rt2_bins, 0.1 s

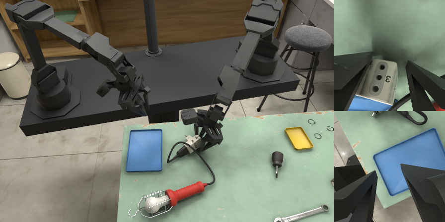R 339 -106 152, 16 30 -94, 93 -35 5, 30. L 422 65 17, 12 -37 -92, 99 4 11, 41. Camera 933 -122 760, -68 10 -72, 19 98 -4

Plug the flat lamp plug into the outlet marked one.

0 128 128 128 128 128 128 140 128 128 128 128 128 128 94
